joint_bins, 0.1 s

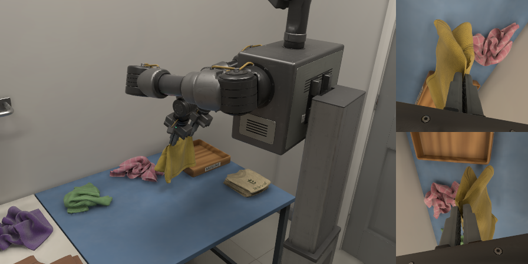R joints 78 26 -99 105 -64 -33 69, 542 -124 1036, 37 14 -92, -93 -3 -37, 6. L joints 83 3 -107 94 -67 -31 92, 533 0 1036, 38 -10 -92, 92 8 37, 3. Torso joints 945. Base. Camera -455 1086 1755, 56 -71 -41, -77 -63 4

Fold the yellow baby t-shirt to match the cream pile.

127 123 127 125 126 124 134 18 127 133 127 130 134 126 120 3 128 128 128 128
